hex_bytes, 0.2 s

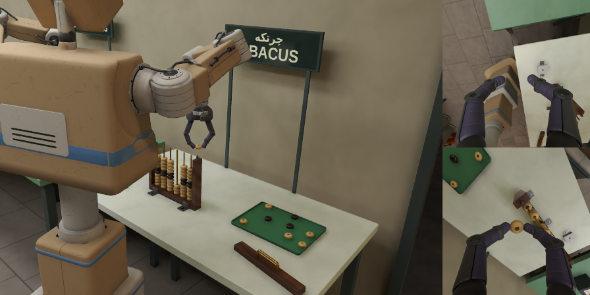R -60 472 1278, 0 100 0, -99 0 -16, 22, tips 0 -18 146, 0 20 146. L -557 428 1376, 0 100 0, 73 0 69, 39, tips 0 28 146, 0 -28 147. Base. Camera 712, 2 35 94, 100 -4 0

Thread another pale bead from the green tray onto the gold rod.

71E9EF76F800800800F238008008008008008008057FC801800800800B09800800800800800800800800800
